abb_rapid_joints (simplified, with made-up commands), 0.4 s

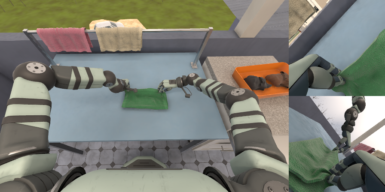R joints 78 29 52 52 -22 -57 -100, 563 -104 844, 3 48 -88, 0 88 48, 2, tips 12 29 104, 18 43 106, 3 46 109, -10 39 103. L joints 99 23 52 94 36 27 -22, 572 101 848, 1 -11 -99, -100 -1 -1, 0, tips 12 -36 105, 18 -44 106, 3 -43 106, -11 -39 102. Torso joints 755. Base. Head 0 57. Camera 126 -1 1475, 54 0 -84, 0 -100 0
T_ROB_R: MoveAbsJ [77.8,28.8,52.4,51.6,-22.1,-56.6,-99.7], v10, fine, tool0;
T_ROB_R: g_MoveTo 2.2;
T_ROB_R: Set_thumb [11.9,29.5,104.5];
T_ROB_R: Set_index [18.4,42.8,105.7];
T_ROB_R: Set_middle [2.6,45.7,108.6];
T_ROB_R: Set_ring [-10.3,38.8,102.6];
T_ROB_L: MoveAbsJ [98.9,23.3,51.9,93.6,35.6,27.3,-21.6], v10, fine, tool0;
T_ROB_L: g_MoveTo 0.0;
T_ROB_L: Set_thumb [11.8,-35.8,105.0];
T_ROB_L: Set_index [18.2,-43.6,106.0];
T_ROB_L: Set_middle [3.3,-42.8,105.9];
T_ROB_L: Set_ring [-10.9,-38.6,102.4];
Set_torso [755.2];
Set_base [0.0,0.0,0.0];
Set_head [0.0,57.3];

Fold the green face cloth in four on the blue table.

T_ROB_R: MoveAbsJ [69.7,22.3,59.1,34.6,-20.6,-66.9,-99.7], v200, fine, tool0;
T_ROB_R: g_MoveTo 0.0;
T_ROB_R: Set_thumb [17.9,68.0,82.4];
T_ROB_R: Set_index [14.4,16.7,90.7];
T_ROB_R: Set_middle [4.9,26.6,97.4];
T_ROB_R: Set_ring [-10.2,38.5,102.4];
T_ROB_L: MoveAbsJ [96.0,20.5,51.0,86.4,34.5,22.6,-23.7], v80, fine, tool0;
T_ROB_L: Set_thumb [18.3,-75.1,80.0];
T_ROB_L: Set_index [15.2,-18.8,92.6];
T_ROB_L: Set_middle [4.4,-29.6,98.2];
T_ROB_L: Set_ring [-10.9,-38.5,102.4];
Set_base [0.0,-0.1,0.0];
